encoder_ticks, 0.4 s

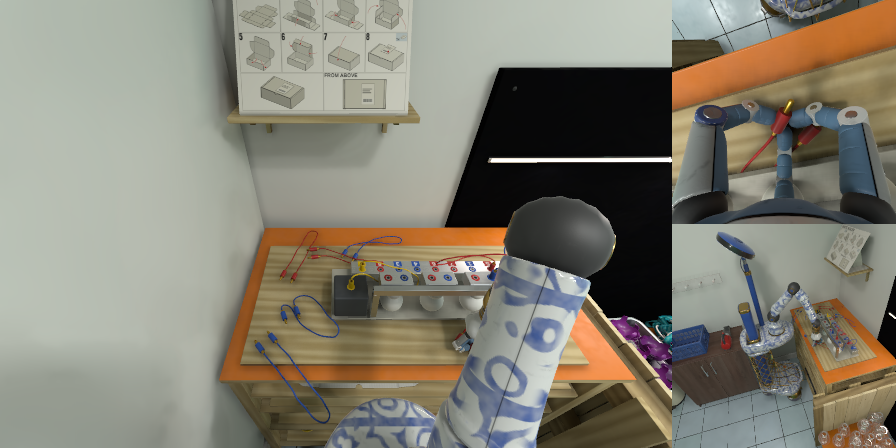R joints 25 33 -12 122 16 28 -95, 370 -216 871, -1 3 -100, 71 70 1, 15, tips 0 -18 131, 11 8 130, -13 8 130. Torso joints 573. Base. Head 0 40. Camera 25 151 1607, 76 0 -64, 0 -100 0
2334,2420,1909,3439,2236,2364,971,15,0,-18,131,11,8,130,-13,8,130,573,0,0,2048,2049,2505

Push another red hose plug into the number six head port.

2323,2390,1897,3441,2222,2392,983,1,0,-12,128,10,5,129,-8,3,127,573,0,0,2048,2049,2505
